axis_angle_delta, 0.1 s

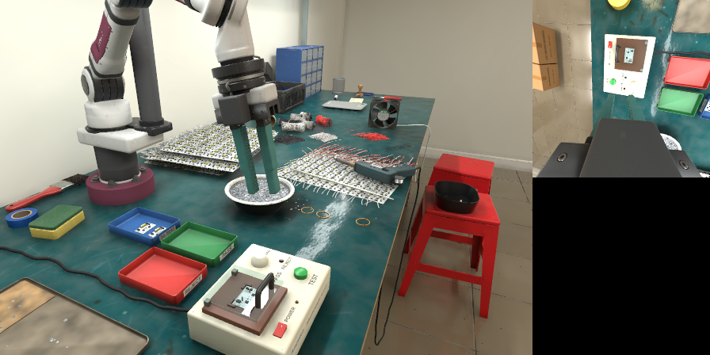R 183 528 205, -1 21 -98, 0 -98 -21, 24. Camera 591 738 417, -82 -41 -40, -45 89 0

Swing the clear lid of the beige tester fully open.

position: 5.0 1.3 -1.9; rotation: 1.00 -0.08 0.00 2.9
